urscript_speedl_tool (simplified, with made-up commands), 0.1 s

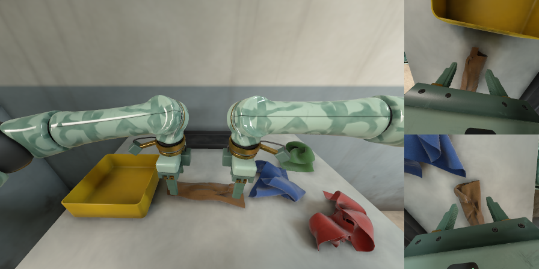R 96 322 260, 0 100 4, -11 4 -99, 66. L -74 325 272, 0 100 4, 8 -4 100, 66. Base. Head 0 32. Camera 1243, 0 52 85, 100 0 0

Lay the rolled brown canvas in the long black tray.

right: speedl(in_tool([0.010, -0.020, -0.005, -0.11, 0.04, -0.04]), a=5)
right: rq_move(99)
left: speedl(in_tool([0.011, 0.017, -0.005, 0.11, 0.02, 0.03]), a=5)
left: rq_move(99)
set_base([0.000, 0.000, 0.00])
set_head([0.00, 0.00])
